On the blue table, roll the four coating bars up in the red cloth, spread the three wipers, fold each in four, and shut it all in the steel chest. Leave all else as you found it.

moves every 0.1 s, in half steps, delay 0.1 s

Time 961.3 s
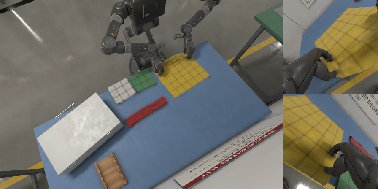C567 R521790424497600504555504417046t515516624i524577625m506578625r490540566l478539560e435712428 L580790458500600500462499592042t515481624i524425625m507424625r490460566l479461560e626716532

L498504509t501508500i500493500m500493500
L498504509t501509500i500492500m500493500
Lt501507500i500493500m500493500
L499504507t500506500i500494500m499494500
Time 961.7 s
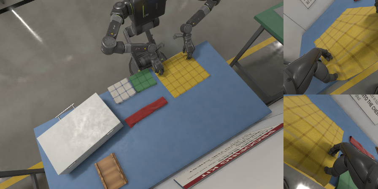C567 R521790424497600504555504417046t515516624i524577625m506578625r490540566l478539560e435712428 L579791459500600500462500592059t515490624i524416625m507417625r490460566l479461560e627716532

Rm501501500 L499504507t500506500i500493500m499493501
L499504507
L498504506t500505500i500495500m500494501
L498504506t500499500i500498500
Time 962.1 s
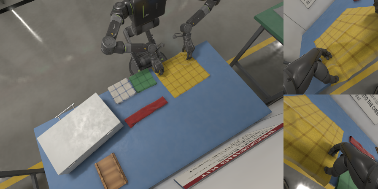C567 R521790424497600504555504417046t515516624i524577625m507578625r490540566l478539560e435712428 L579791460500600500462500592072t515497624i524409625m506411625r490460566l479461560e627716533

Rm500500501 L499504507i500499500
L498504509i500501500m500499500
Ri499501500 Lt500501500i499500500m500499500
Rm499500500 L496504507t500503500
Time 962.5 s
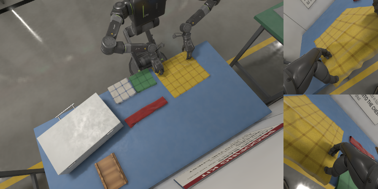C567 R521790424498600504555504417046t515516624i524577625m507578626r490540566l478539560e435712428 L579791461500600500462500592073t515496624i524408625m506407625r490460566l479461560e627717533

L496504507i500499500m500500501
L498504509t500504500i500497500m500498501
Ri501500500 L498504509t500502500i501498500m500499501
L498504509t500505500i500496500m500496501
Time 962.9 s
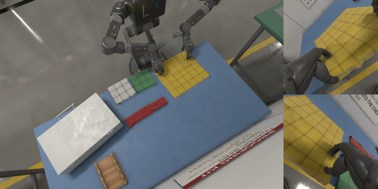C567 R521790424498600504555504417046t515516624i523578625m506577625r490540566l478539560e435712428 L579791462500600500462500592079t515500624i523406625m507405625r490460566l479461560e627717534

L496504507
L498504506m499497501
hold
hold
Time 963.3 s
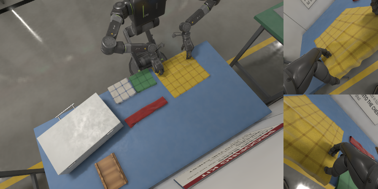C567 R521790424497600504555504417046t515516624i524578625m506578625r490540566l478539560e435712428 L578790463500600500462500592087t515504624i523403625m506402625r490460566l479461560e627717534

Rm501500500
hold
Lm500500501
hold
R500494503498500499500 L502500501t500498500i500502500m500501500
R499488504497500497500 L502490501t500493501i500504501m500503500r500500499l500500499
R499480504495500496500 L502482501t500498500i500501500m500502500r499500500l500501500
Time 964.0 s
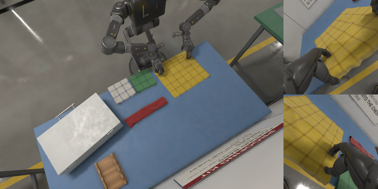C567 R521789425498600503555503417046t515516624i524578625m507577625r490540566l478539560e435712428 L578790463500600500462499592083t515502625i523405625m506403625r490460566l479461559e627716534

R496478505495500496500 L499474502500500500500m500502500r500500501
R490482512491498495500m499500500 L498478509494500498500t500497500i500505500m500504500r500500501e502488507
R479490524485498490500 L496488520485500495500i500505500m500510500
R473498535482498484500 L496498529481500494500t500495500i500505500m500505500
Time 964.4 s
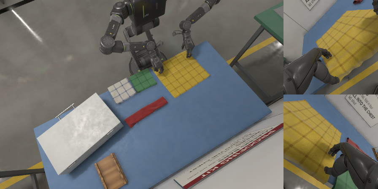C567 R519786426503600496556495417046t515516624i524578625m506578625r490540566l478539560e431713429 L578786464501600496462504592074t515498625i523409625m506409625r490460566l479461560e628715536

R470500538482498481500 L494500532478500494500t500496500i500505500m500505500
R472500539480498483500 L494500532477500493500t500496500i500505500m500503500
R472502539480498483500e470530511 L494502532477500493500t500496500
R474504533479498482500e474532512 L496504529476500495500i500505500m500505500
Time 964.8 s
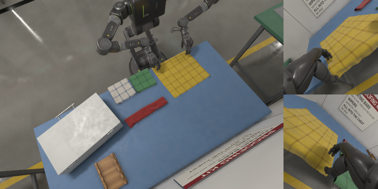C567 R514786434515597483555477420046t515516624i524578625m506578625r490540566l478539560e424719431 L577787470506598480462520590064t515493625i523414625m506414625r490460566l479461560e629721542

R479508521477498480500 L499508523472500492500t500496500i500505500m500505500
R483514514476500482500 L500514518469502489500t499496500m500505500
R485516511476500482500 L500516516471502488500e497542519
R485516511474498481500 L501514514471500488500t500500499m500501500e495540515
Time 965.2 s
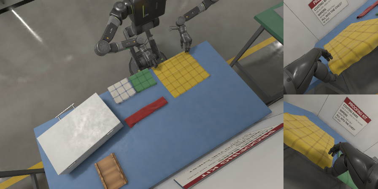C567 R510789437528590467551457425046t515516624i524578625m506578625r490540566l478539560e420728434 L577789473512591461465540585055t515489625i523419625m506419626r490460566l479461560e630729548

R485516511474498481500e480554520 L501514514468500488500t500495500i500504500m500503499r500500499l500499499e492540512
R489514509476500482500e483554523 L498516514469502489500t500499500i500502500m500502500r500499500l500499500e491544516
R492516509479500485500 L497518513472502489500t500496500m500502500e490550521
R495514506481500486500 L496516510477500490500t501489499i500505499m500506499r500500498l500500499e487548518
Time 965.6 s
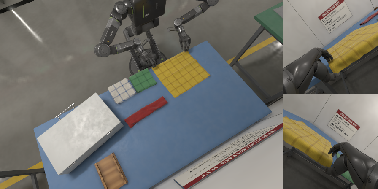C567 R508791438539579453545439434046t515516624i524578625m506578625r490540566l478539560e417738438 L577792475518580443469559574050t515487624i523421625m506422625r490459566l479461560e628738551

R498518506482500487500e496540517 L498518509477500490500t500498500i500501500m500501500r500501500l500501500
R499514504485500490500e491536519 L498512506482500493500i500499500m500498500
L497506503491500495500r500500501
hold
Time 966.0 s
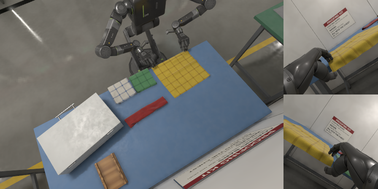C567 R508794439544572446540430441046t515516624i524578625m506578625r490540566l478539560e416744441 L577794477522572434472569566047t515484624i523422625m506422625r490460566l478461559e626744552

L500500500500500500500
hold
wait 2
R498498499
L500498497
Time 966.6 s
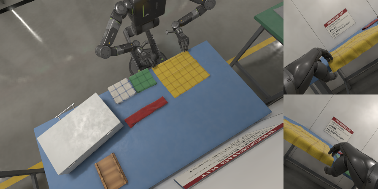C567 R508794439544572446540430441046t515516624i524578625m506578625r490540566l478539560e416744440 L577794477522572434472569566048t515484624i523422625m506421625r490460566l478461560e626744552

hold
L498500499
hold
hold
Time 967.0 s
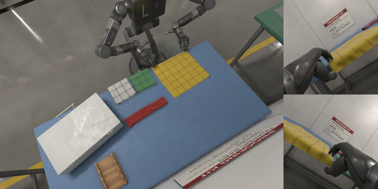C567 R508794438544572446540430441046t515516624i524578625m506578625r490540566l478539560e416744440 L577794476522572434472569566048t515484624i523422625m506421625r490460566l478461560e626744552

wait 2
R500500497t500495500i500504500m500505500 L500500497t500504500i500496500m500496500
R500500497498500499500t500494500i500505500m500506500 L498502496498500499500t500510500i500490500m500490500
R500500497 L498504493t500515500i500486500m500486500
R500502497497500500500t500498500 L498504493497500500500t500514500i500487500m500487500
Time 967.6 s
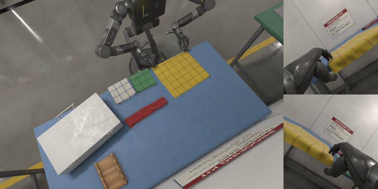C567 R508794438544571445540430441056t515511624i524582625m506583625r490540566l478539560e416744441 L577795476522571434473570566067t515494625i523412625m506412625r490460566l478461560e625745551

R500502497497500500500 L498504493497500500500
R500502497498500499500 L500506494
R500500497498500499500 L500506494497500497500
R500500497497500497500 L497504495
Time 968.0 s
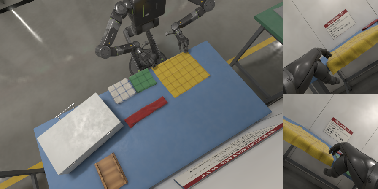C567 R508794437545570444540429442057t515511624i524582625m506583625r490540566l478539560e416744441 L576796474523570432473571565083t515503624i523404625m506404625r490460566l478461560e625746550

R500502497 L497504495
R500502497498500499500 L497504495497500500500
L498504496
R500500497498500499500t500499500i500501500 L500504494497500500500
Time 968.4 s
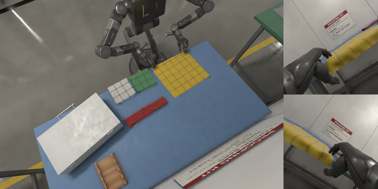C567 R508795437545569443539428443057t515511624i524582625m506583625r490540566l478539560e416745441 L576797473523569431473573563083t515503624i523404625m506404625r490460566l478461560e624748549

R504500493 L505502488498500499500
R506500487 L509500484
R510500482 L510498479
R510500482 L511498481
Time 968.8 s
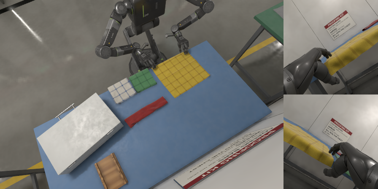C567 R509795434546568443539427444059t515510624i524583625m506583625r490540566l478539560e416744441 L577798470523568431474573563083t515503624i523404625m506404625r490460566l478461560e624747548

R510498485 L511498481
R507498485 L511500481e502492489
R509498484 L511500481e502492486
R509498484t500503500i500497500m500497500 L510498482t500498500i500503500m500503500
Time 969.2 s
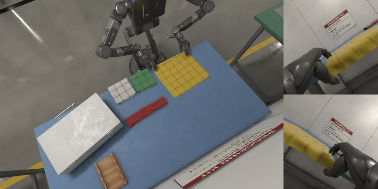C567 R511795431546568443539427444059t515510624i524583625m506583625r490540566l478539560e417744440 L579798466523568430474573563083t515503624i523404625m506404625r490460566l478461560e624746546

R504498493t500506500 L505496494t500495500i500505500m500505500
R499496502t500503500m500498500 L499494504i500505500m500505500
R498496506t500507500i499497500m500498500 L495494512t500498500i500501500m500501500
R498494506t501514499i499494500m500494499r500500497l501500497 L494494513t500494500i500504500m500503500r500500499l501499499
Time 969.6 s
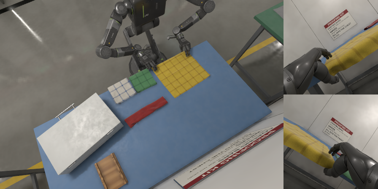C567 R511795430546568443539427443053t515512624i524580625m506580625r490540566l478539560e417744440 L580797466523568431474573563074t515498625i523409625m506409625r490460566l478461560e624746546

R496496507t501518498i499492499m500492498 L492494512t500499500i500503500r500499500l501499500
R496496505t501511499i500496500m500495499r500500497 L494494510t500496500i500505500m500505500
R497496503t500506499i500498500m500497500r500501498l500501498 L496494510t500496500i500505500m500505500r500500501
R499494502t499496501i501502501m500502502r500500502l500500502e503494497 L496494510i500505500m500505500
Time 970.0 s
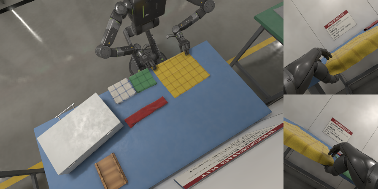C567 R510794432546568443539427443037t516522624i523574625m506573624r490540562l479539556e416744440 L578796468523568431474573563064t515494625i523415625m506414625r490459566l479461559e624746547

R499494504r500501503l500500502 L494496510t500496500m500504500
R498494506t499497500i500498500m500498500r500500504l500499503 L494496510t500494500i500504500m500505500
R496498507t500504499m500498499r500500502 L494494510t500489500i500505500m500509500
R498496506t501514498i499494499m500494498r500500499l500500499 L496492510i500505500m500505500
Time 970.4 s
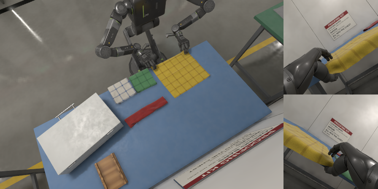C567 R510793433546568443539427443039t515519624i523573625m506573625r490540566l479539559e416743440 L577795470523568431474573563051t515486625i523420625m506421625r490460566l479461559e624746548

R498496506t500504500i500497500m500497500r499500500l500500501 L496494510t500497500i500505500m500505500
R496496505t500507499i500495499m500496499r500500499l501500500 L496494510t500497500i500505500m500503500
R496496505t499497501i501500500m500500501r500500501l500500501 L495494512t501491498i500505499m500505499r500500498l500500499
R499496504t500503500i500498500m500499500r500500499l500500499 L496494510t501479495i499509498m500510497r500500497l500500497
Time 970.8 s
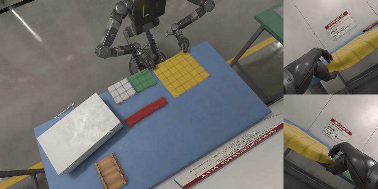C567 R509793434546568443539427443026t515527623i523568625m506569624r490540565l479539559e416743440 L576794472523568431474573563037t515479624i523426625m506427625r490460566l479460559e624746549

R499496504t500498501i500500501m500500501r500500501l500500501 L495494509t502472492i499513497m500514496
R499496504t500503501i500497501m500496501 L496494507i499512498m500512497r500500497l500500497
R497496503i500497500 L496494507t501487496i500509499m500509498r500500497
R497496503t500505499i500497499m500498499l500500499 L498494506t500494498i500507499m500507499r500500497l501499498e501496496
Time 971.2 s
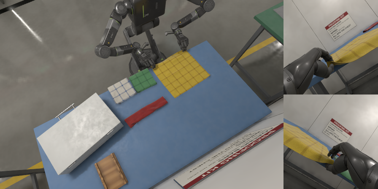C567 R509792434546568443539427443023t515528625i524566626m506566626r490540566l479539560e415743440 L576793474523568431474573563000t517453617i522440623m506441621r490460562l479460556e625746550

R497494503t500501500i500499500m500498500l500500499 L498494506t500498500i500505499m500504500r500500497l501499498
Rt500503500i500498500m500497500 L496494505t500495499i499506499m500505499r500500497l500499498
R499494502t500503500i500496500m500496500 L498494506t500491497i499508498m499507498l500500498
R499494502t500504500i500495500m500495500 L499494504t500490496i499510497m499508497r499499498l500500498
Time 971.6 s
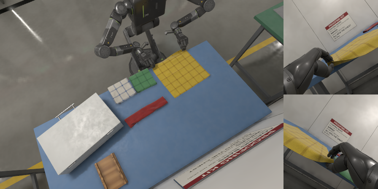C567 R508792435546568443539427443016t515532624i524563625m506563625r490540566l478539559e415743441 L575792475523568431474573563000t518453619i523441624m506444622r491460559l479459553e625746550

R499494502t500505498i500498499m500498499r500500499 L499494504t500490496l500499498
R499494502t501516495i499493498m500493497r500500497l501501498 L499492502t500490496m500507498r500499499
Rt502525490i498489496m500489495 L500494503t500489496i498511497r500499499
R499496502t499498502i500498501m500498501r500500501l500500501 Lt500488495i498512496m500506498
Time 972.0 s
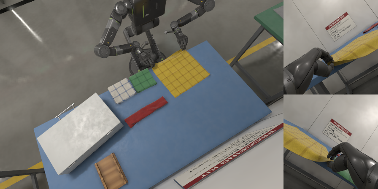C567 R508791435546568443539427443000t516544621i523557624m506556623r490540564l479540558e414743441 L575791476523568431474573563000t518452619i523441624m505447622r490459557l478458551e625745550

R500496500t499489503i501504501m500502502 L499496502t500487494i498513496m500507497r500499499
R500496500t500501500i500498500m500499500r500500501l500500501 L499496502r500499499
R500496500t502517493i499491497m500492496r500500497l501500497 L500496500i498513495
R500496500t503526488i498487495m499488494 L502496501t500486494i498514495m500506497r499499499
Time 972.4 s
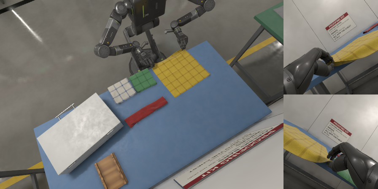C567 R508790435546568443539427443000t516543622i523556624m506555623r490540565l479539558e414742441 L575790476523568431474573563000t518452620i524441625m505449622r490458556l478458551e625745551

Rt503520491r500500497
Rr500500497l501501498 Lm500506497
Rm500492496l501501498 Lt499485493i497515495m500507497
Rt502518491i497489496r500500497l500500498
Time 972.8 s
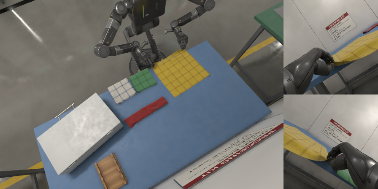C567 R508790435546568443539427444000t516546621i524555624m505553623r490540561l479540555e414742441 L575790476523568431474573563000t519452620i525441625m506450622r489457556l478458551e625745551

Rr500500497l500500498
Rl500500498 Lt499484492i496516494m499507496
Rt503519491m500491496r500501498l500501498 Lt499483492
hold
Ri498488495r499501498l500501499
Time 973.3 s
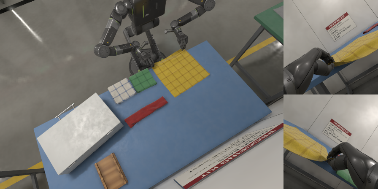C567 R508790435546568443539427444000t515546622i523556625m505552623r490541557l479541552e414742441 L575790476523568431474573563000t519452621i525441626m505452622r489457556l478458551e625745551

R500496500r499501499l500501499 L500496500
R502486491503498503500 L505486494506498502500
R507472482508498507500r500502499 L512472486510498504500
R508464478512498508500e488456490 L516464482513498506500
R510462477513498509500 L516462482513498506500
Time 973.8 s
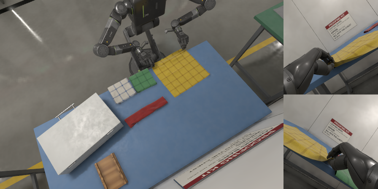C567 R509787433544571446541430441000t516546622i523555625m505552623r490542556l478542551e412737440 L576787475523572434472570566000t519452621i525441626m505452622r489457556l478458551e627741552

R511462475513498509500 L517462480515498507500e514456499
R514458475513500509500 L517460477515500507500
R514458475515500510500 L518458476516500506500
R515458473514500512500 L518458476516500506500
